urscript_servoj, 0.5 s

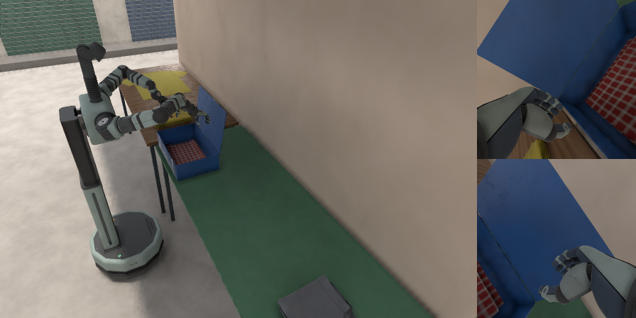R joints 111 31 74 89 55 15 -44, 629 -128 331, 12 1 -99, 98 18 12, 38, tips 13 14 104, 18 65 105, 4 65 105, -11 65 102. L joints 110 51 62 113 49 24 -42, 535 212 236, 4 0 -100, -99 14 -4, 25, tips 12 -21 105, 18 -58 105, 3 -58 105, -11 -59 103. Torso joints 843. Base. Camera 40 -1771 1330, 37 71 -59, 89 -45 2
servoj([1.9391, 0.5469, 1.2834, 1.5456, 0.9630, 0.2544, -0.7671]) # right
rq_move(133) # right
set_thumb([0.013, 0.014, 0.104]) # right
set_index([0.018, 0.065, 0.105]) # right
set_middle([0.004, 0.065, 0.105]) # right
set_ring([-0.011, 0.065, 0.102]) # right
servoj([1.9233, 0.8836, 1.0761, 1.9639, 0.8471, 0.4143, -0.7393]) # left
rq_move(176) # left
set_thumb([0.012, -0.021, 0.105]) # left
set_index([0.018, -0.058, 0.105]) # left
set_middle([0.003, -0.058, 0.105]) # left
set_ring([-0.011, -0.059, 0.103]) # left
set_torso([0.843])
set_base([0.000, 0.000, 0.0000])

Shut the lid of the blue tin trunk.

servoj([2.0718, 0.3863, 1.3186, 1.1569, 1.0392, 0.0249, -0.9218]) # right
rq_move(103) # right
set_thumb([0.012, 0.009, 0.104]) # right
set_index([0.018, 0.070, 0.105]) # right
set_middle([0.003, 0.070, 0.105]) # right
set_ring([-0.011, 0.070, 0.102]) # right
servoj([1.9832, 1.1420, 1.0320, 2.1175, 0.8407, 0.4408, -0.8507]) # left
rq_move(175) # left
set_thumb([0.012, -0.020, 0.105]) # left
set_ring([-0.011, -0.059, 0.102]) # left
set_base([0.000, 0.000, -0.0001])
